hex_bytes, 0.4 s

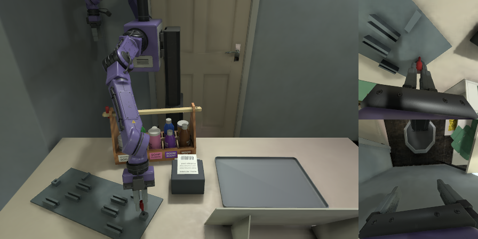R -494 219 1416, 0 100 0, 11 0 -99, 94. L -126 588 489, 4 95 -29, 99 0 14, 14. Base. Camera 640, 0 49 87, 100 1 0

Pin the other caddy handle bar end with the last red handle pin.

8008008008008008000007CF8586687E78027ABFFF800800800
